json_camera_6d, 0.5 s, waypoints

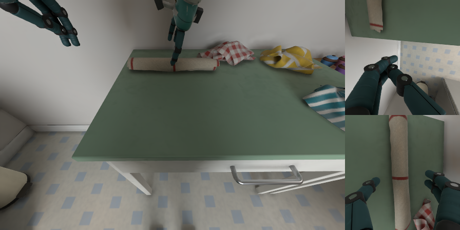R 2 -240 414, -27 33 90, 0 -94 35, 97, tips 0 -58 146, 12 56 147, -12 57 147. L -249 -165 265, -1 35 94, 0 94 -35, 0, tips 0 -30 138, 12 -18 151, -12 -18 152. Base. Head 0 49. Camera 1041, 0 -66 -75
{"right": {"position": [0.002, -0.240, 0.414], "rotation": [-0.963, -0.091, -0.252, -0.002, -0.938, 0.347], "gripper": 0.097, "thumb": [0.000, -0.058, 0.146], "index": [0.012, 0.056, 0.147], "middle": [-0.012, 0.057, 0.147]}, "left": {"position": [-0.249, -0.165, 0.265], "rotation": [1.000, 0.004, 0.008, -0.001, 0.935, -0.354], "gripper": 0.000, "thumb": [0.000, -0.030, 0.138], "index": [0.012, -0.018, 0.151], "middle": [-0.012, -0.018, 0.152]}, "base": [0.000, 0.000, 0.000], "head": [-0.002, 0.851]}

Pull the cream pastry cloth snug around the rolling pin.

{"right": {"position": [0.001, -0.237, 0.428], "rotation": [-0.963, -0.091, -0.255, -0.004, -0.937, 0.349], "gripper": 0.080, "thumb": [0.000, -0.047, 0.146], "index": [0.012, 0.047, 0.147], "middle": [-0.012, 0.048, 0.147]}, "left": {"position": [-0.249, -0.165, 0.265], "rotation": [1.000, 0.004, 0.008, -0.001, 0.935, -0.354], "gripper": 0.000, "thumb": [0.000, -0.032, 0.136], "index": [0.012, -0.014, 0.151], "middle": [-0.012, -0.014, 0.151]}, "base": [0.000, 0.000, 0.000], "head": [-0.005, 0.850]}
